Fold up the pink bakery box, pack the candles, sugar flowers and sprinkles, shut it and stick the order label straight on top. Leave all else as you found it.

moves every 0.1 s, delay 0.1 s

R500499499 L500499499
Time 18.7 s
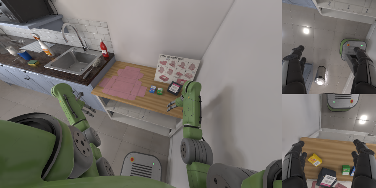C553 R569660335500600500401500517126t518426647i518574647m482574647r482426647e555612260 L392660329500600500599500483126t518574647i518426647m482426647r482574647e438616270

B501503499
B505509498
R500500499 B509519496
B514529494
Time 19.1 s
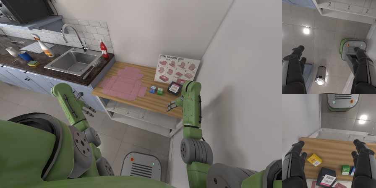C553 R569660335500600500401500517126t518426647i518574647m482574647r482426647e553612262 L391660330499600500599501483126t518574647i518426647m482426647r482574647e436616272

B518538492
B523546490
B526552488
B528556487
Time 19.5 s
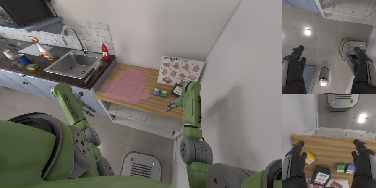C553 R569660335500600500401500517126t518426647i518574647m482574647r482426647e555612261 L392660330500600500599500483126t518574647i518426647m482426647r482574647e437616271

B529559487
B530561487
B531562486
B530560486
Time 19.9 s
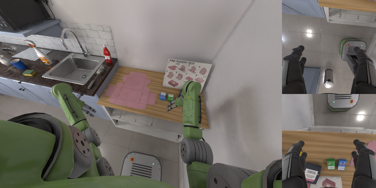C553 R569660335500600500401500517126t518426647i518574647m482574647r482426647e555612260 L392660330500600500599500483126t518574647i518426647m482426647r482574647e438616270

B528557487
B525552489
B523547490
B519539491
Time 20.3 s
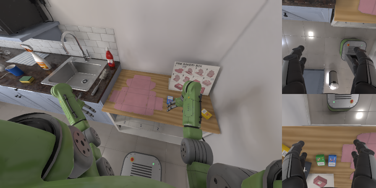C553 R570660334500600500401500517126t518426647i518574647m482574647r482426647e556612259 L392661329500600500599500483126t518574647i518426647m482426647r482574647e439615269

B515530493
B510521495
B506511498
L503498497
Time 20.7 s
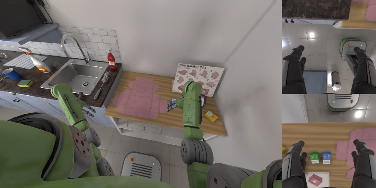C553 R570660334500600500401500517126t518426647i518574647m482574647r482426647e557612259 L393661329500600500599500483126t518574647i518426647m482426647r482574647e440615269

hold
hold
hold
hold
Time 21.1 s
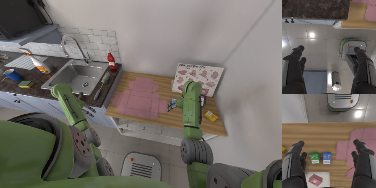C553 R569660335500600500401500517126t518426647i518574647m482574647r482426647e554612261 L392660330500600500599500483126t518574647i518426647m482426647r482574647e437616270

hold
hold
hold
hold
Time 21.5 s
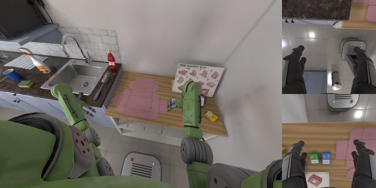C553 R570660334500600500401500517126t518426647i518574647m482574647r482426647e556612260 L392661329500600500599500483126t518574647i518426647m482426647r482574647e438616270

R525499509502492488500t500503500i500498500m500498500r500502500 L513501514501514500500t500497500i500503500m500503500r500497500
R547497521504483476500t500508500i500492500m500492500r500508500 L524504530502528500500t500492500i500509500m500509500r500491500
R557492528504479470500t500512500i500488500m500488500r500512500 L532505538503534501500t500488500i500512500m500512500r500488500
R557486529503478468500t500510500i500489500m500489500r500511500 L535505537504535501500t500489500i500511500m500511500r500489500
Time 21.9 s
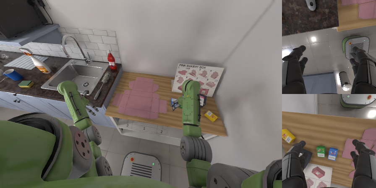C553 R585659342526596506403526499116t518434647i518566647m482566647r482434647e556613264 L400662340500600502588501453116t518566647i518434647m482434647r482566647e439617274

R554477530502477467500t500508500i500489500m500489500r500511500 L539504535504537500500t500492500i500511500m500511500r500489500
R550469530500476465500t500506500i500489500m500489500r500511500 L543502533504538500500t500494500i500511500m500511500r500489500
R545462532498475464500t500505500i500489500m500489500r500511500 L547502532505540501500t500495500i500511500m500511500r500489500
R541456535497475463500t500505500i500489500m500489500r500511500 L551502532505542502500t500495500i500511500m500511500r500489500
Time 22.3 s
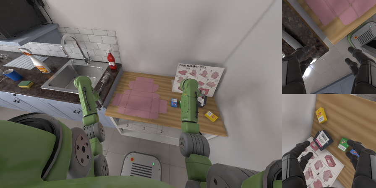C553 R607647356563575521432566469093t518444647i518553647m482553647r482447647e556614267 L417664355501600507550506414093t518556647i518448647m482448647r482552647e442620279

R533450539495475461500t500507500i500489500m500489500r500511500 L557503531505544502500t500493500i500511500m500511500r500489500
R525446542493475459500t500508500i500489500m500489500r500511500 L562502530505545502500t500492500i500511500m500511500r500489500
R514442544490474457500t500509500i500489500m500489500r500511500e499498509 L566502527506547502500t500491500i500512500m500512500r500488500
R503440546489474456500t500509500i500488500m500488500r500512500 L566502525506547502500t500491500i500512500m500512500r500488500
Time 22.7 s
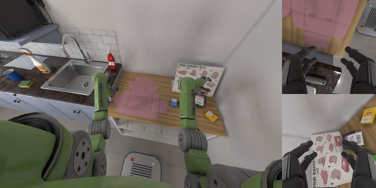C553 R619620376584530545500583444068t518454647i518538647m482538647r482462647e555613271 L446665369504599513478514403068t518546647i518462647m482462647r482538647e449621285

R490441547488475455500t500509500i500494500m500494500r500506500 L554503524506544503500t500491500i500505500m500505500r500495500
R479443547486476454500t500508500i500495500m500495500r500505500 L537503526506540503500t500492500i500505500m500505500r500495500
R467449547485476453500t500511500i500496500m500496500r500504500 L514503531506535504500t500489500i500504500m500504500r500497500
R457456546484477453500t500504499i500492498m500492498r500508498 L496503536506531504500t500496499i500508498m500508498r500492498
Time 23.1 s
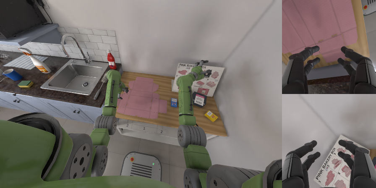C553 R611599394574495567558555440053t518464647i518532647m482532647r482468647e555612276 L459666380507598517434517427052t518536647i518468647m482468647r482532647e453622294

R449466543484478453500t500515497i500475493m500475493r500525493 L485502537505528505500t500485497i500525493m500525493r500475493
R443475540484479452500t500504500i500500499m500500499r500501500 L482500535505526505500t500497500i500499500m500499500r500499500
R439487537483479452500i500506501m500506501r500494501 L482497532505525505500t500489498i500509498m500509498r500491498
R437496533483479453500 L482495530505524506500t500503501i500488503m500488503r500513503
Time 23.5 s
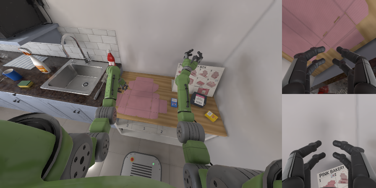C553 R588588412540474588590489457037t518472646i518524645m482524645r482476646e555612280 L454667395508598520410515460033t518527646i518478645m482478645r482521645e451617305

R437507528483480453500r500494501 L483494528505523506500t500503501r500509502
R438517523483480452500t500499500i500502501m500502501 L482493527505522507500
R441528518483479452500 L481492525505521507500
R445536513483479452500 L483490523505521506500
